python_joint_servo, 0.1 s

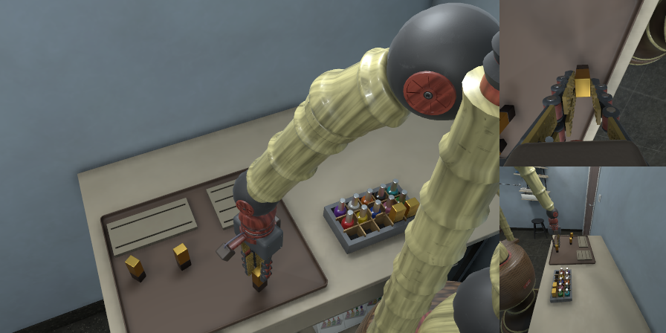R joints -57 1 40 112 0 26 106, 252 347 101, 1 0 -100, -74 -67 -1, 21. Torso joints 254. Base. Camera -234 344 1011, 65 2 -76, -1 -100 -3
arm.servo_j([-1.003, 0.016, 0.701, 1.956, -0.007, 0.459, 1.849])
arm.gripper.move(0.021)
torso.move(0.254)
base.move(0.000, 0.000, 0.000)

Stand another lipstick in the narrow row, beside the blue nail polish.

arm.servo_j([-0.964, -0.045, 0.663, 1.989, 0.007, 0.532, 1.814])
arm.gripper.move(0.011)
